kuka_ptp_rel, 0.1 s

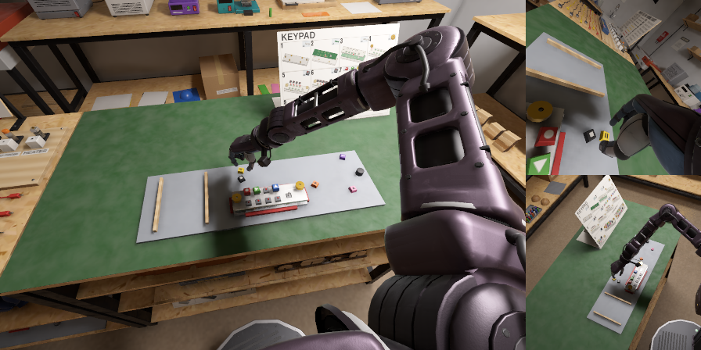R joints 106 42 -141 98 82 -10 21, 537 -151 59, 3 3 -100, 74 67 5, 15, tips 12 20 104, 13 59 105, 5 36 62, -9 34 55, -18 33 49. Torso joints 723. Base. Head -24 52. Camera 121 -32 558, 57 -25 -78, -40 -92 0

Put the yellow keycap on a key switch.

PTP_REL {A1 -2.93, A2 1.20, A3 4.59, A4 -1.94, A5 5.88, A6 -2.97, A7 -9.71}
GRIP(16.0)
